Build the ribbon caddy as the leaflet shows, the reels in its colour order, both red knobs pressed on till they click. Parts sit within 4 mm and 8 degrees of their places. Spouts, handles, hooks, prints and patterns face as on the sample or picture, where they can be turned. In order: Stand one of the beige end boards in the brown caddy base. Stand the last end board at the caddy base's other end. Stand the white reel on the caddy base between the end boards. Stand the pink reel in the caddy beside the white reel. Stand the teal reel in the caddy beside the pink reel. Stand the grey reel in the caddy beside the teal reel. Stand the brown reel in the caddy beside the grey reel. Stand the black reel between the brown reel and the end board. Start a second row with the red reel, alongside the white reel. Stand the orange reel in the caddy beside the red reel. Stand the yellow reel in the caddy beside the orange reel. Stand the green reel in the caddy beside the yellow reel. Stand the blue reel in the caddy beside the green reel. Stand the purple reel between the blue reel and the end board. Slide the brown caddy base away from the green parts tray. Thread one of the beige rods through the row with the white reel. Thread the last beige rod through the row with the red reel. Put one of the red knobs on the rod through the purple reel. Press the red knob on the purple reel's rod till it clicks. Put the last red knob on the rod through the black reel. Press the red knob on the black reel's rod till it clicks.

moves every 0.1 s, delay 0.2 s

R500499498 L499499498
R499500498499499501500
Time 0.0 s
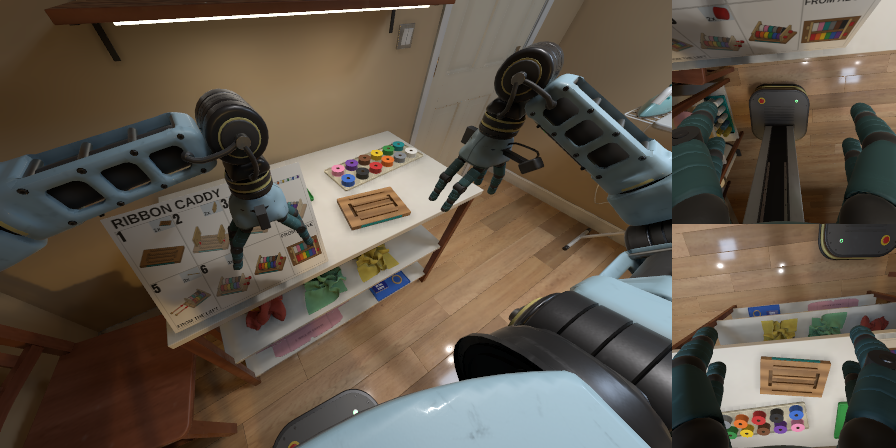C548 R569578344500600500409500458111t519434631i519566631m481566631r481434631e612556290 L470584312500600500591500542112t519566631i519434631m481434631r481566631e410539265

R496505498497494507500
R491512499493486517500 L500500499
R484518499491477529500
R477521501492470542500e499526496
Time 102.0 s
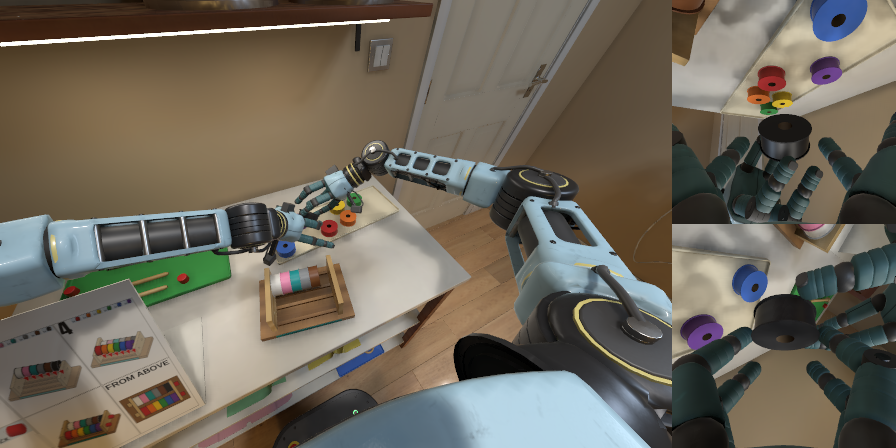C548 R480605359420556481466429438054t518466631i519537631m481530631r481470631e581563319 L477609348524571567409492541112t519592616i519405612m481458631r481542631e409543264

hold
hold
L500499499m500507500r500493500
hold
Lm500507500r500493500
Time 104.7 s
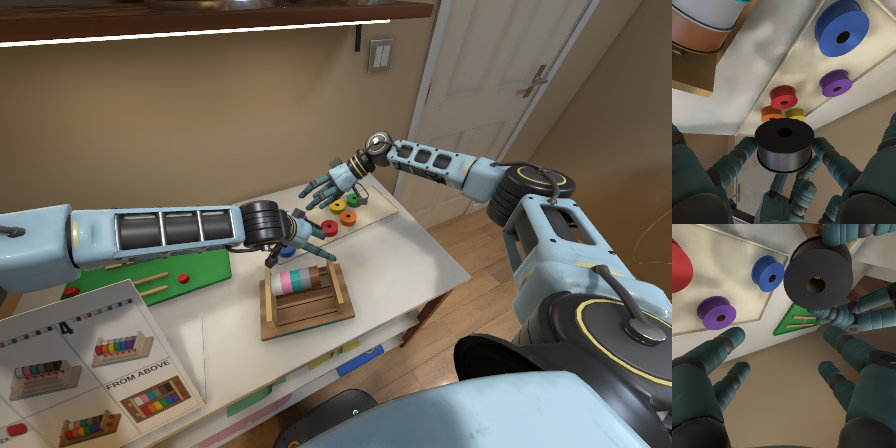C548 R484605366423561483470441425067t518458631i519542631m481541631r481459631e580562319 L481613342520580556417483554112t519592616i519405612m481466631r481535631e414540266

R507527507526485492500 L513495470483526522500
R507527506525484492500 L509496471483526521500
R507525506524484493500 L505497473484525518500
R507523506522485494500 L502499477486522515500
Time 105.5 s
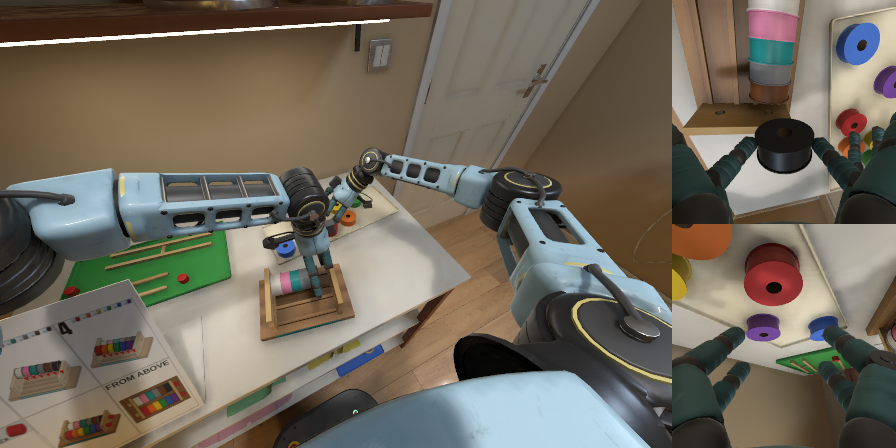C548 R490623372437578496498494400067t518458631i519542631m481541631r481459631e577565320 L487611324499599517468484593112t519592616i519405612m481466631r481535631e428535271

L500500497
hold
hold
hold
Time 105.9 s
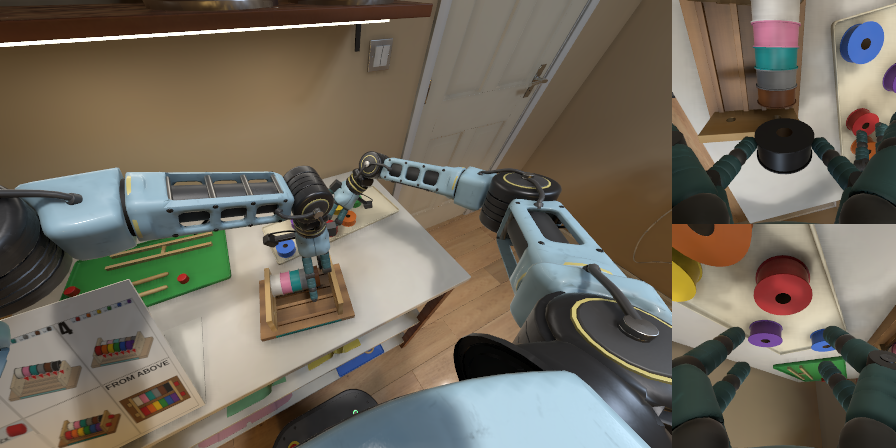C548 R490625373438579498502499400067t518458631i519542631m481541631r481459631e577565320 L487611323497599514474486596112t519592616i519405612m481466631r481535631e430535271

R500507498 L499506499
R500515498501500500500 L498512499500501501500
R500521499 L499515499
R500521499 L500513499
R500519499 L501510499
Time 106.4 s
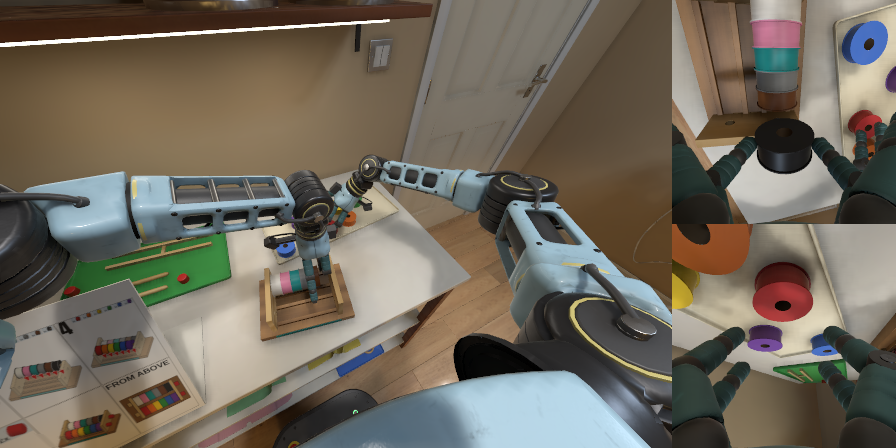C548 R490628373438579499502500400067t518458631i519542631m481541631r481459631e577566320 L487614323496599514475486596112t519592616i519405612m481466631r481535631e430536272

R500517498 L500510499
R500511498 L500516498
R500505498500500499500 L499522498
L499526498
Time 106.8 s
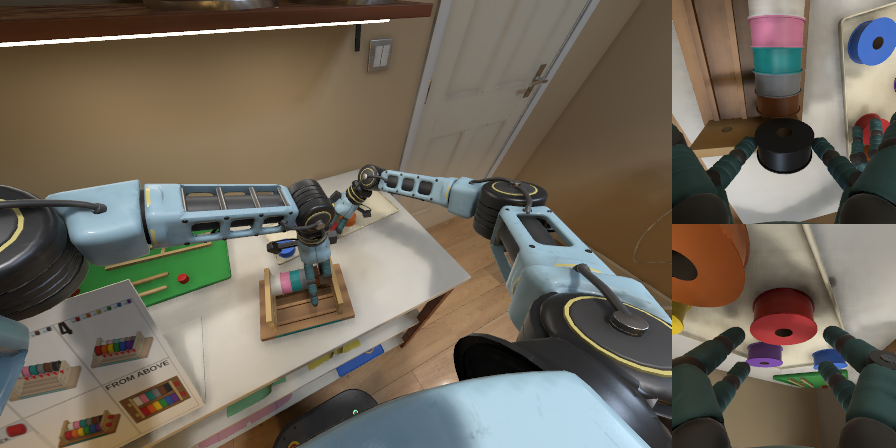C548 R491635373438579499502500400067t518458631i519542631m481541631r481459631e575569320 L487618323496599514475486596112t519592616i519405612m481466631r481535631e431538272

L499526499
L499523498
L500517498
L500510498
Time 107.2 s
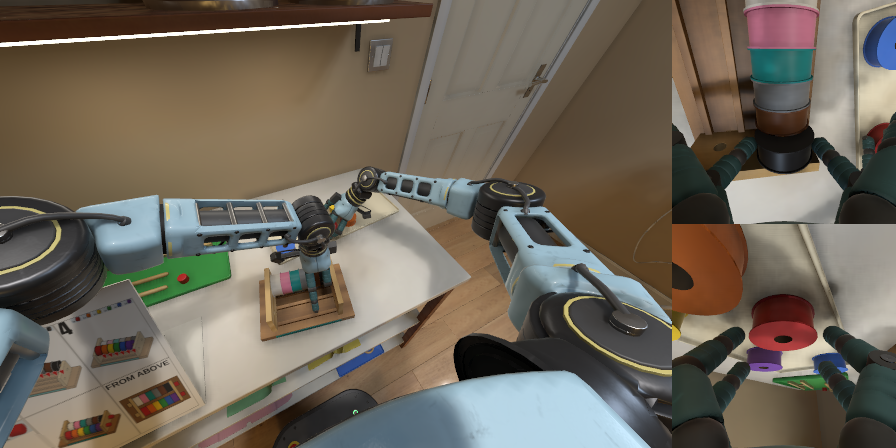C548 R491636373439579499502500400067t518458631i519542631m481541631r481459631e575570320 L487627323496599514475486596112t519592616i519405612m481466631r481535631e432542273

hold
hold
hold
Lm500493500r500507500
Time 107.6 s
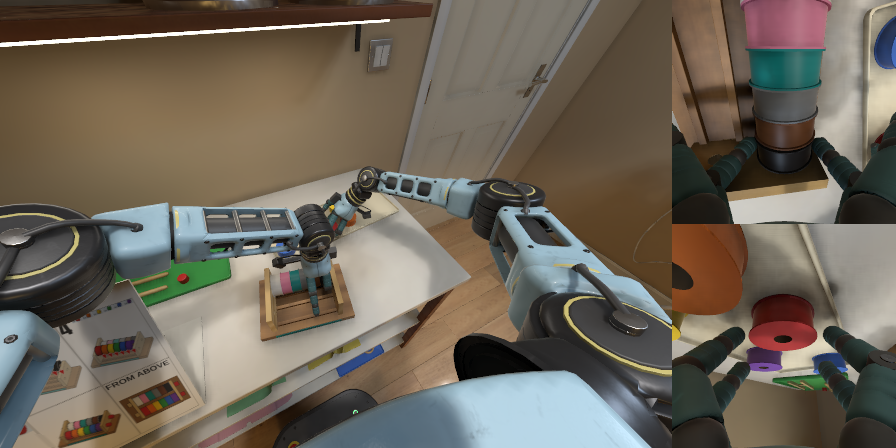C548 R491636373439579499502500400067t518458631i519542631m481541631r481459631e575570320 L487631323496599514475486596112t519592616i519405612m481466631r481535631e433545274

hold
Lm500493500r500507500
Lm500494500r500505500
Lm500497500r500501500
Lm500499500
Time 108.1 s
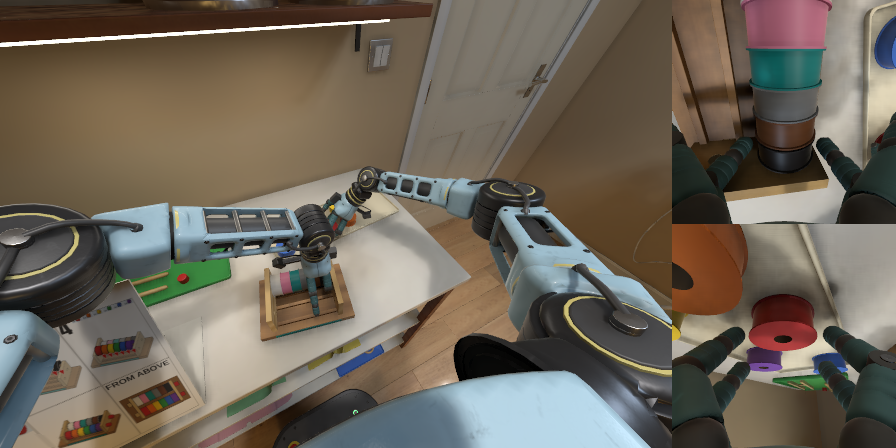C548 R491636373439579499502500400067t518458631i519542631m481541631r481459631e575570320 L487631323496599514475486596112t519592616i519405612m481461631r481541631e433545274

hold
Lr500499500
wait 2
Rt500505500i500495500m500494500r500506500 L499490499
L499479499
Ri500495500 L495466499502499497500
Rt500505500i500495500m500495500r500505500 L488461500504496494500
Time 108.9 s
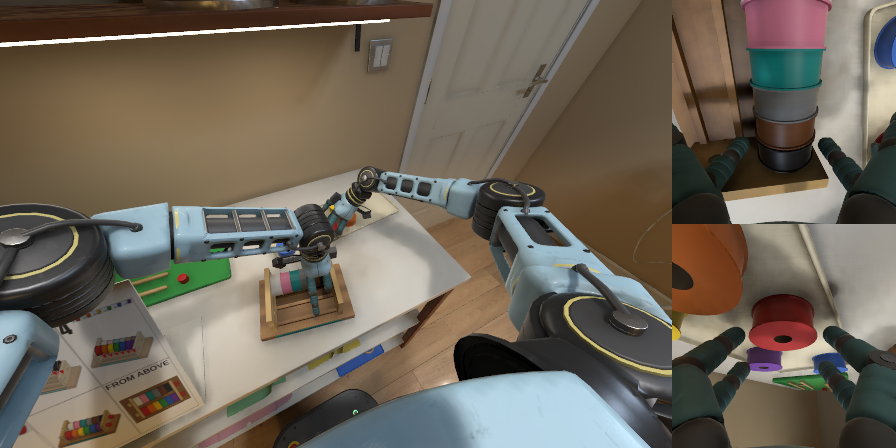C548 R491636373439579499502500400066t518459631i519541631m481541631r481459631e575570320 L487630323496599514475486596112t519592616i519405612m481458631r481542631e432545274

Rt500501500i500499500m500499500r500501500 L478464501508492489500
R499497499t500504500i500493500m500493500r500507500 L470471501511489485500
R499487499t500508498i500487498m500487498r500513498 L468478502513487482500
R499476498499501501500t500512498i500482497m500482497r500518497 L470481504514485481500
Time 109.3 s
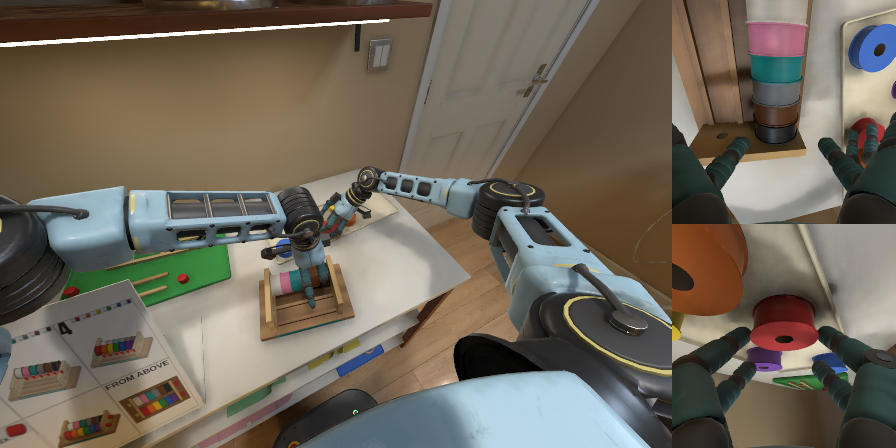C548 R491636373439579499502500400056t518464631i519536631m481535631r481465631e575570320 L483618323502598518470483594112t519592616i519405612m481458631r481542631e424538270

R497464496494505502500m500487497r500513497 L475482507513483480500e459496473
R494458493487509505500i500485498m500493499r500507499e504484502 L480483510513482480500
R490457488477516507500t500508499i500488498m500502501r500498501e502488502 L486485514512481480500
R487458484469521509500t500506500i500491499m500506502r500494502e503492500 L492486518511479481500
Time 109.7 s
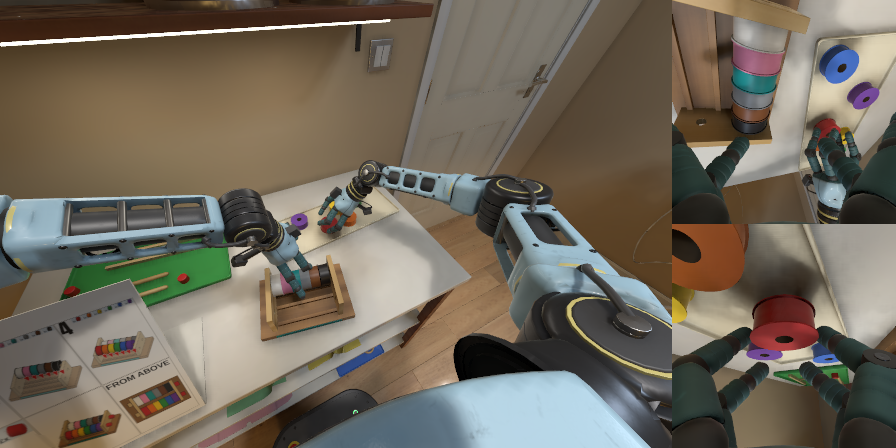C548 R491629372438578498500498400052t518466631i519535631m481520629r481480629e577567320 L474611325518591536450477583112t519592616i519405612m481458631r481542631e407534261

R485460482464524510500t500505500i500492499m500507502r500493502e503494500 L501488522510477481500
R486460482463523510500t500504500i500494499m500506501r500494501 L509490526508476481500
R487465483465520509500i500495500m500505501r500495501 L515495528507477483500
R488472483470517508500t500504500m500504501r500496501 L517500529505481486500
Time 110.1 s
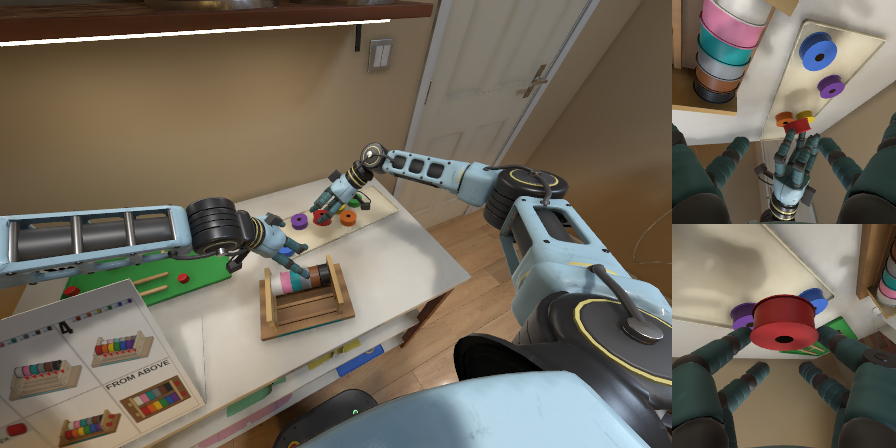C548 R486614368430570489479465409053t518466631i519535631m481523630r481477630e579563320 L471606332527580554426481564112t519592616i519405612m481458631r481542631e401536256

R489486483479511506500t500503500i500495500 L515508527503487491500
R491498484488506503500i500495500m500503500r500497500 L512515524502493495500
R493503488 L509517519e517515514
L506515514e516510512
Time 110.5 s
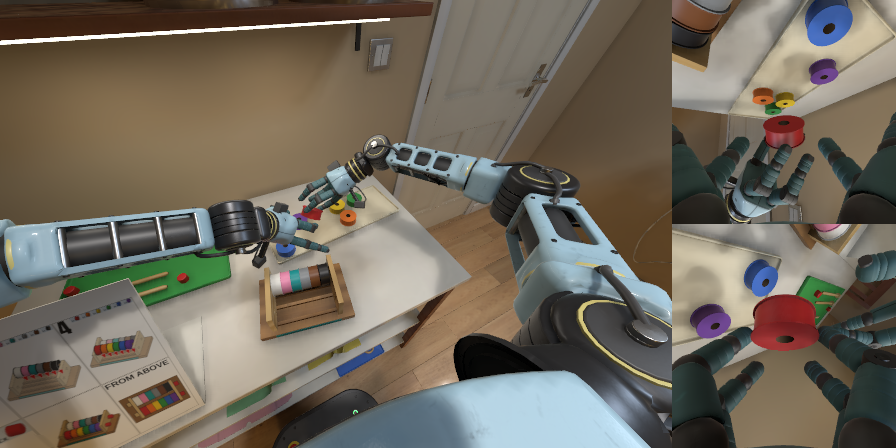C548 R482604362421558482466433434053t518466631i519536631m481528631r481472631e581562319 L476605343525571565410492544112t519592616i519405612m481458631r481542631e404543261

R498501497500500501500i500496500 L503509508
R500500498
hold
Ri500496499
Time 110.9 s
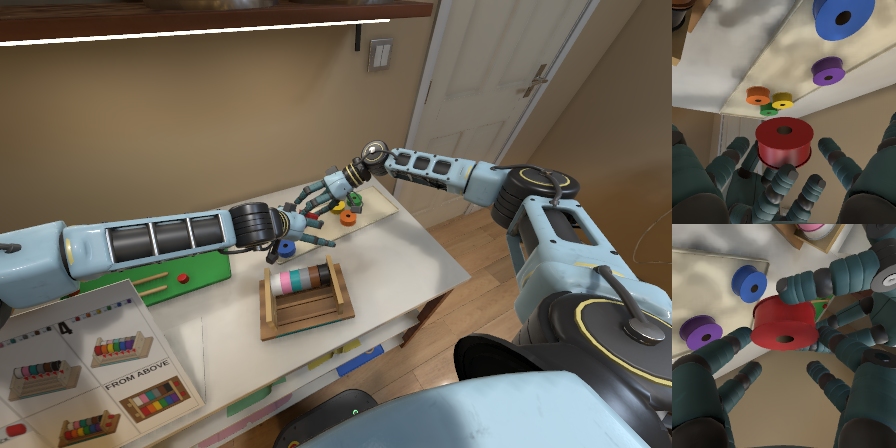C548 R480605359420556481466429438054t518466631i519536632m481530631r481470631e581562319 L478611349525570566409493542112t519592616i519405612m481458631r481542631e409547265

hold
Lm500507500r500493500
Rt500502500 L500500499
Lm500507500r500493500
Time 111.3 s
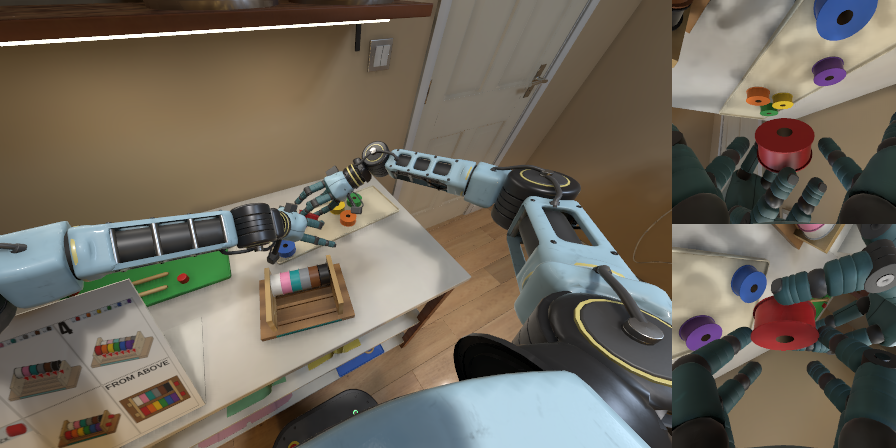C548 R480605359419556481466429438054t518466631i519536631m481530631r481470631e581563319 L478611349525570567409493542112t519592616i519405612m481458631r481542631e410547265

Lm500507500r500494500
Rt500503500i500495500m500499500r500501500 Lm500506500r500494500
Rt500504500i500494500 Lm500507499r500493499
Rt500504499m500498500r500502500
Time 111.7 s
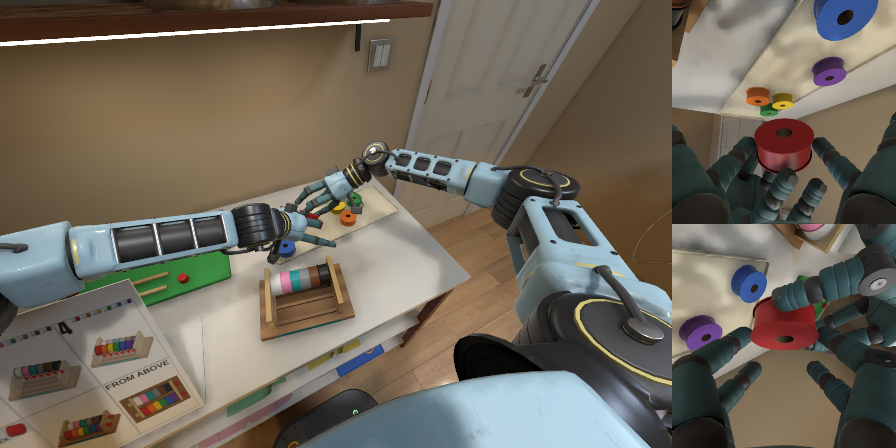C548 R480605359419556481466429438054t518465632i519536631m481530631r481470631e581563319 L478611349525570567409493542112t519592616i519405612m481466632r481535631e410547265

hold
Rm500499500r500501500
Rt500503500i500495500m500501500r500499500
hold
Rt500502500
Ri500496499m500501500r500499500
hold
Rt500502500i500497500
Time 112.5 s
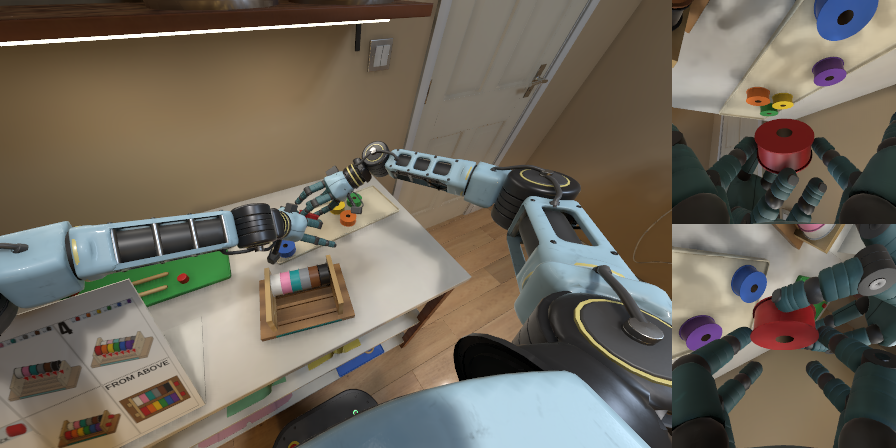C548 R480605359419556481466429438054t518466631i519536631m481529631r481471631e581563319 L478611349525570567409493542112t519592616i519405612m481466631r481535631e410547265

Rt500501500i500499500
Rt500499500i500501500m500501500r500499500
Rt500497500i500503500m500503500r500497500
Rt500495500i500505500m500506500r500494500
Rt500492500i500508500m500511500r500489500
Rt500495500i500504500
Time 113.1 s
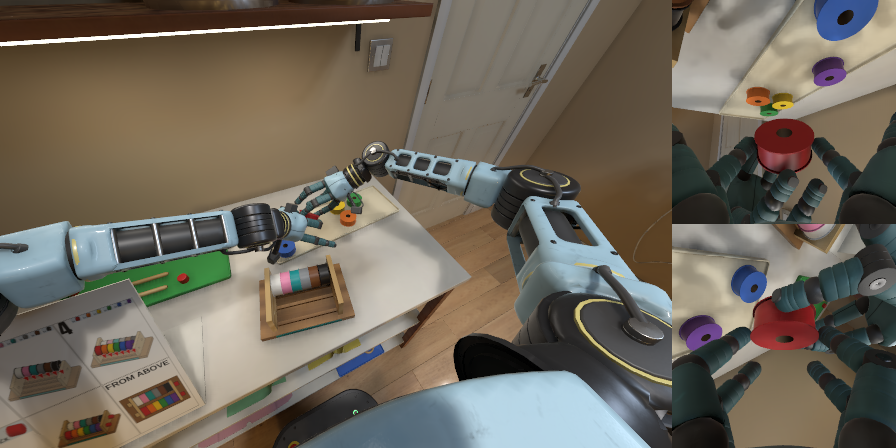C548 R480605359419556481466429438057t518464631i519538631m481531631r481469631e581563319 L478611349525570567409493542112t519592616i519405612m481466631r481535631e410547265

Rt500498500i500501500
R500498500 L499499497
R503492505 L497502490500501503500
R508488512502499499500 L494504480499503506500
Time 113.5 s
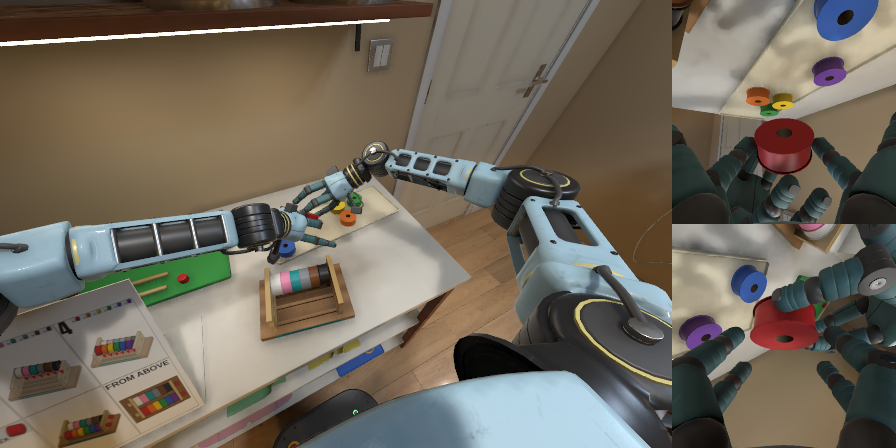C548 R480605359419556481466429438068t518458631i519542631m481540631r481460631e581563319 L478611349525570567409493542112t519592616i519405612m481466631r481535631e410547265

R517492520510495498500 L493499465497508514500
R525502527519491496500 L493492452495513522500e497467492
R532517531528485494500 L491488439493518530500e501455490
R536529531533482492500 L488489431491522535500e504452488
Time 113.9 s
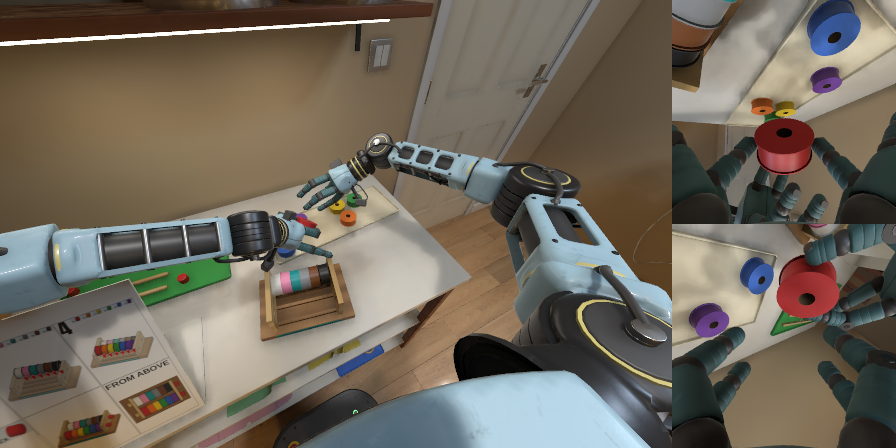C548 R484603364421558482468434432067t518458631i519542631m481541631r481459631e581562319 L477611341521574564413485547112t519592616i519405612m481466631r481535631e408545263

R537537529535479491500 L483495428490524537500e505456487
R535538528534479490500 L479500430490526536500e506463487
R531534524530481490500 L476505437490524532500e505471489
R526529520525483491500 L477507446491522527500e505478491
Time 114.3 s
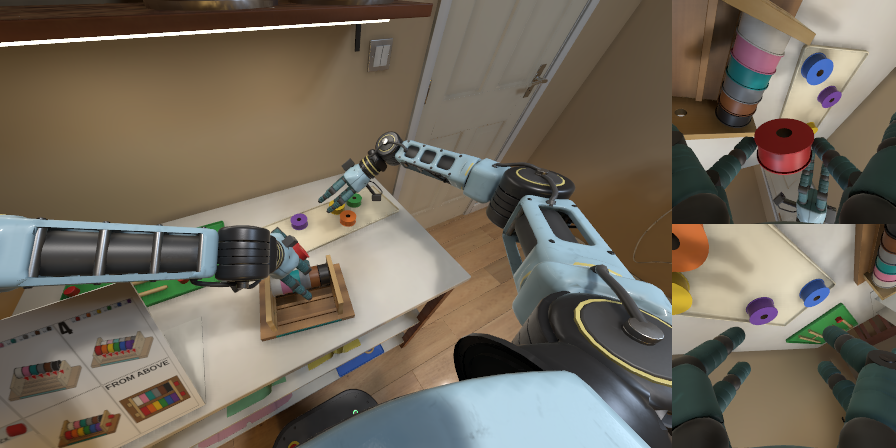C548 R496613376429569489482467407067t518458631i519542631m481541631r481459631e579563319 L472609318504585553440460569112t519592616i519405612m481466631r481535631e408530259

R519522515518487492500 L481508459493517520500e504485494
R514515510513491494500 L487506471495512514500
R507507505 L492504483497507508500
L496501491498503504500
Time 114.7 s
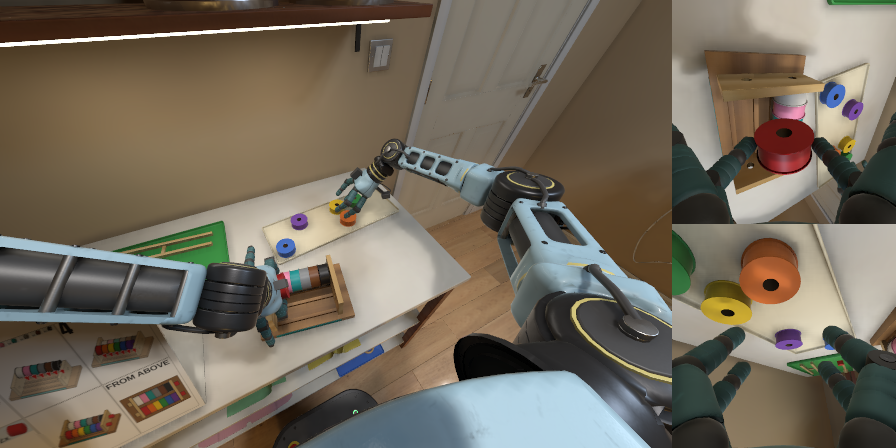C548 R505623384437578497500495400067t518458631i519542631m481541631r481459631e578565320 L465611301490588546472453584112t519592616i519405612m481466631r481535631e409521256

hold
R500499499
L500500499
R500501499 L500502499
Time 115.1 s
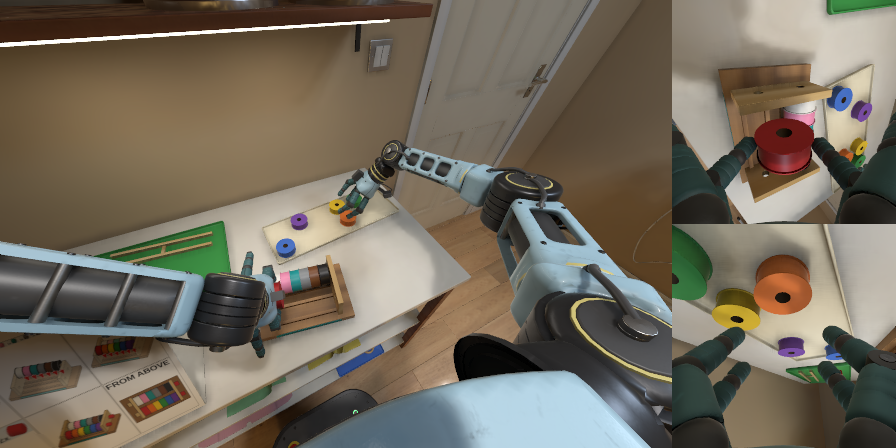C548 R507625385439579499502500400067t518458631i519542631m481541631r481459631e578565320 L464612298488589544478454586112t519592616i519405612m481466631r481535631e410520255

R499508499 L500510499
R499516499 L500520499500501499500
R499520499501500500500 L499531499
R500521499 L499538498
R500519498 L499538498e507524516
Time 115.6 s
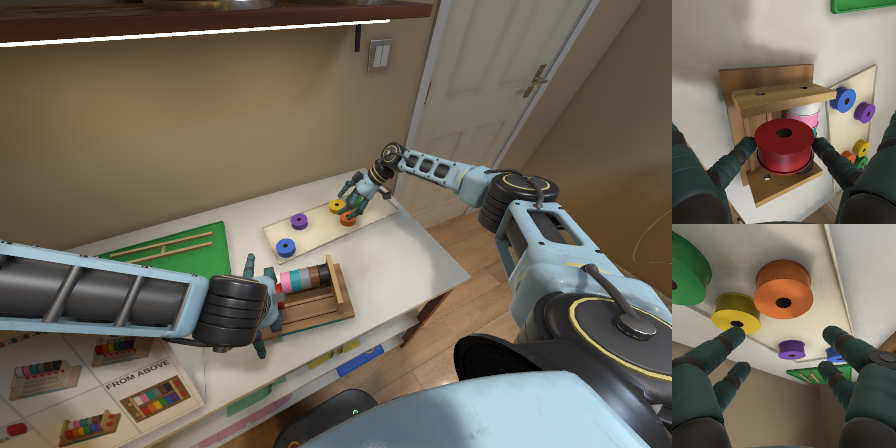C548 R507627385439579499502500400067t518458631i519542631m481541631r481459631e577566320 L464615298488589544479454586112t519592616i519405612m481466631r481535631e410522257

R500517498 L499532498e507520513
R500511498 L498522497
L496513497
L495506497
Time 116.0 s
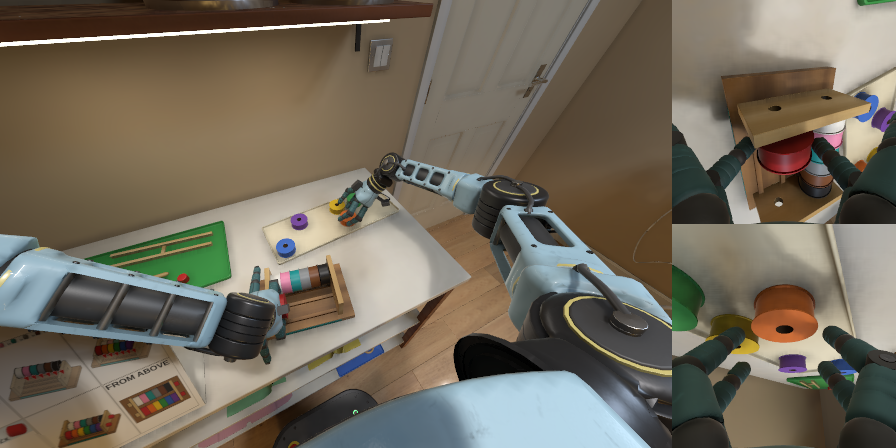C548 R507634385438579499502500400067t518458631i519542631m481541631r481459631e575569320 L464628298489589544479454586112t519592616i519405612m481466631r481535631e412530262

L495503498
hold
hold
hold
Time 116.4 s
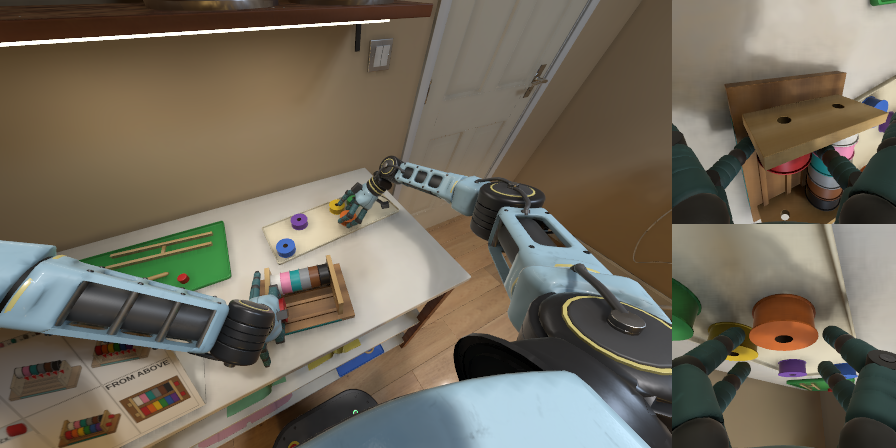C548 R507636385439579499502501400067t518458631i519542631m481541631r481459631e575570320 L462631297489589544479454586112t519592616i519405612m481466631r481535631e412532263

Lm500493500r500507500
hold
Lm500493500r500507500
Lm500494500r500505500
Lm500497500r500501500
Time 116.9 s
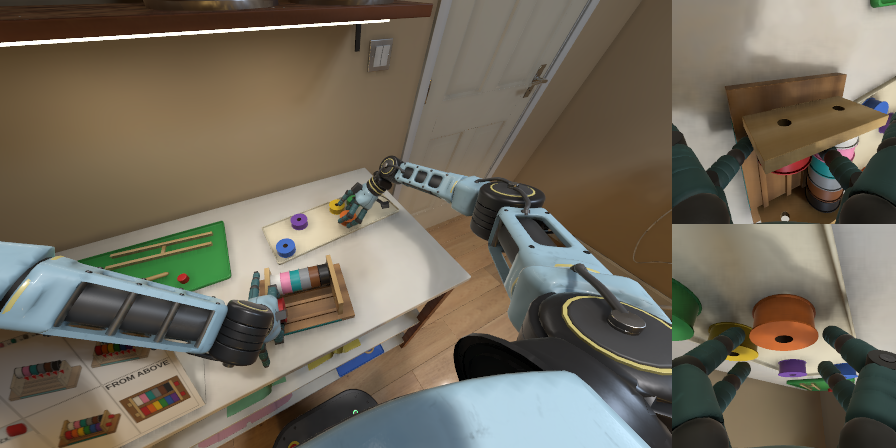C548 R507636385439579499502500400067t518458631i519542631m481541631r481459631e575570320 L462631297489589544479454586112t519592616i519405612m481463631r481539631e411532263

Lm500499500
hold
Lr500499500
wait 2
Rt500504500i500495500m500494501r500506501 L500490498
L500479499
Rt500504500m500495500r500505500 L500467500500499499500e494477486
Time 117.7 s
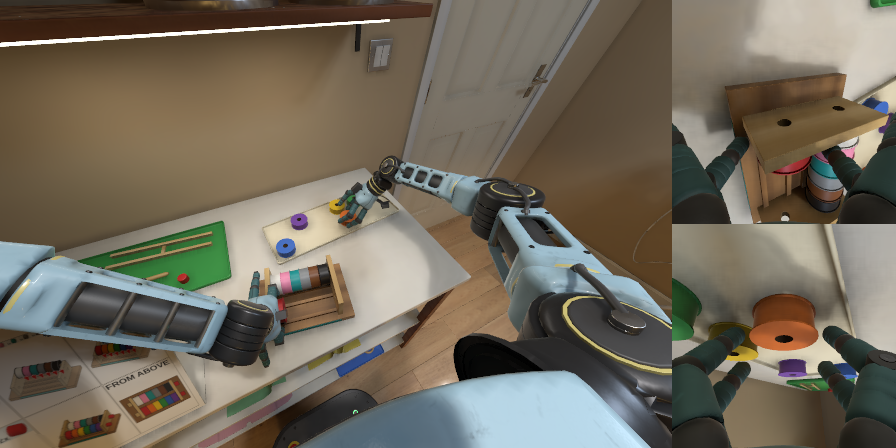C548 R507636385439579499502500400067t518458631i519542631m481541631r481459631e575570320 L462631297489589544479454586112t519592616i519405612m481458631r481542631e411532263

Rt500505500i500495500m500495500r500505500 L501461503501498498500e493475483
Rt500505500i500495500 L504465512502494493500e491483485
R500497499t500502500i500497500m500496500r500504500 L508473522504490488500e489494490
R499490499t500505499i500490499m500491499r500509499 L511481530505487483500
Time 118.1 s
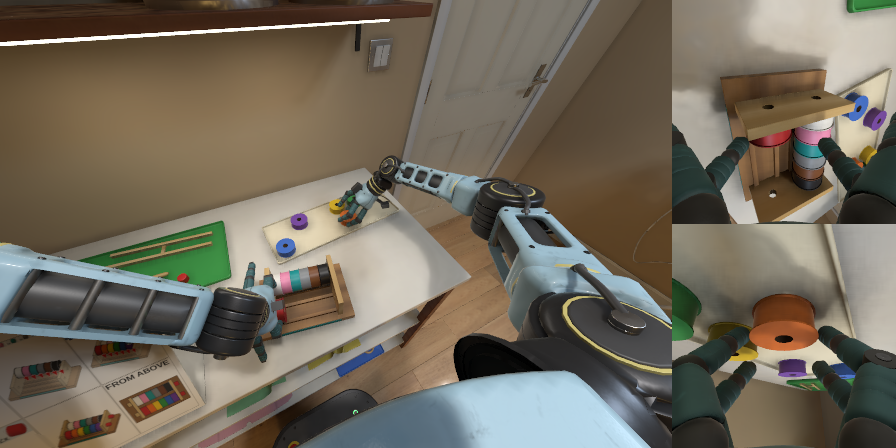C548 R507636385439579499502500400056t518464631i519536631m481535631r481465631e575570320 L462620298490589545477454586112t519592616i519405612m481458631r481542631e410526259

R499481499499500500500t500510498i500484497m500485497r500515497 L512486534506485481500
R496470496497502501500t500511498i500482497m500484497r500515497 L512489535506485480500
R491463491492504502500t500511498m500489497 L512489534506485480500
R481461482484510504500t500508499i500487498m500498500r500502500 L511489534506485480500
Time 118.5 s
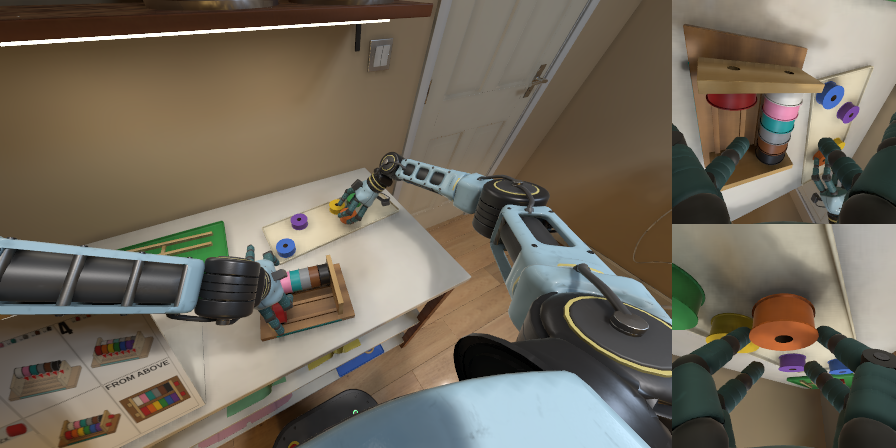C548 R507632385439579499502500400052t518466631i519534631m481525630r481476630e575569320 L466614309499587549455456578112t519592616i519405612m481458631r481542631e406526256

R473462475476515506500t500506499i500490498m500505501r500496501 L510489534505485480500e497515504
R466464469470519508500t500505500i500492499m500507502r500493502 L510489535505485480500e497514504
R463464467467521509500t500504500i500493499m500507501r500493501 L510489535505486479500e497516504
R463465466467521509500i500494499m500506501r500494501 L510488535505486479500e498519505
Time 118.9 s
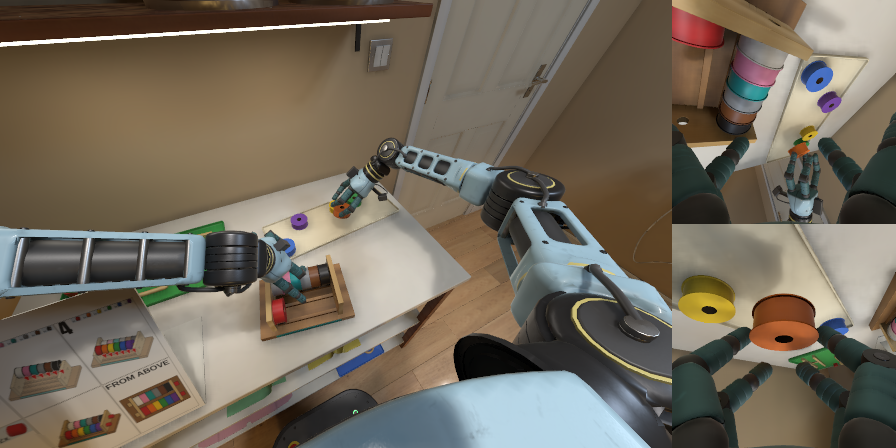C548 R500619379434575492489479403053t518466631i519535631m481520629r481480629e578564320 L470610322510583555432466565112t519592616i519405612m481458631r481542631e404531257

R464467467468520509500t500504500 L508489534505486479500e498520505
R468474469473517508500t500503500i500495500m500504501r500497501 L508491534505487480500e501521507
R472482472478513506500 L509496534505489482500e505520509
R480494477485509504500i500496500r500498501 L509505531503492487500e510522512
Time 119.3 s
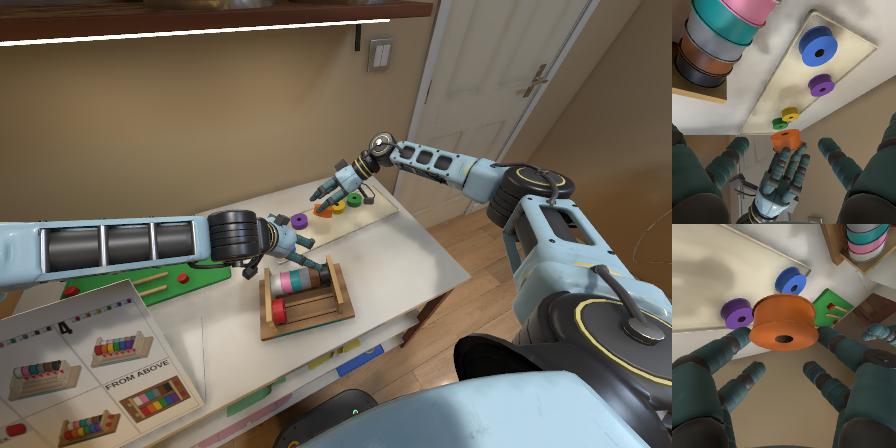C548 R487607367424563483470443423053t518465631i519535631m481527630r481474630e580563319 L474606335520576562415482550112t519592616i519405612m481458631r481542631e404537259

R487502482r500498500 L509513527e513522513
R493504489m500501500 L508516521502498497500e514517512
R497502494499500501500 L506515515e513513510
L504510508501500500500e507508505
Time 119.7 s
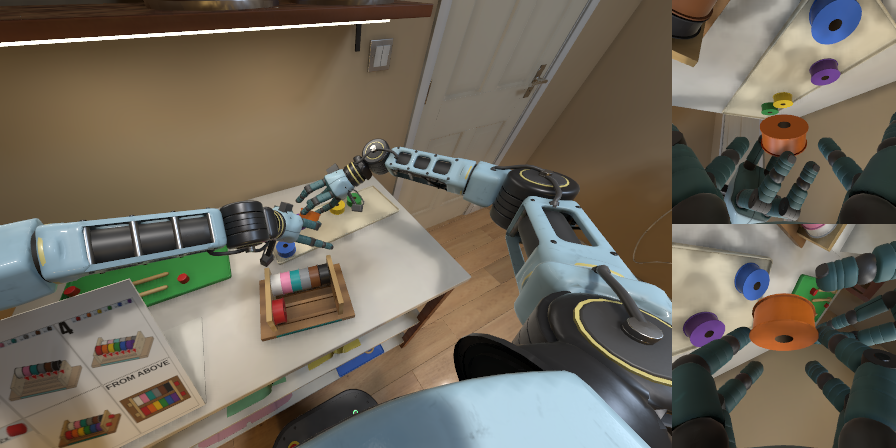C548 R481605360420557481465430438054t518465631i519535631m481528631r481471631e581563319 L477608346524571566409493542112t519592616i519405612m481458631r481542631e407544263

hold
hold
hold
Lm500507500r500493500
